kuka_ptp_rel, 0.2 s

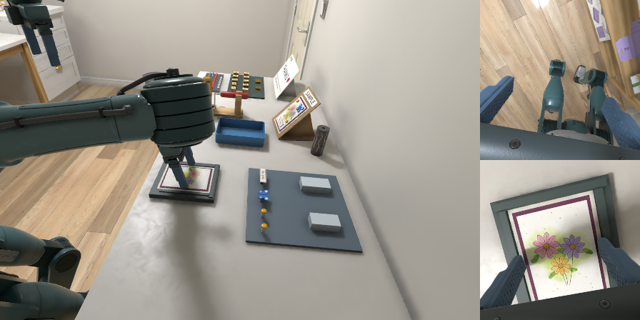R joints 102 43 -119 110 -102 75 -59, 454 -227 39, 15 -21 -97, -79 -61 1, 90. L joints 114 47 -80 123 -61 104 -100, 319 161 282, 0 0 -100, 0 -100 0, 110. Torso joints 391. Base. Camera 85 -688 524, 64 49 -60, 65 -76 7

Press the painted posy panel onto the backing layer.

R: PTP_REL {A1 -0.10, A2 0.13, A3 0.32, A4 -0.01, A5 0.03, A6 0.25, A7 -0.16}
L: PTP_REL {A1 -0.02, A2 -0.06, A3 -0.03, A4 -0.08, A5 -0.03, A6 0.01, A7 -0.03}
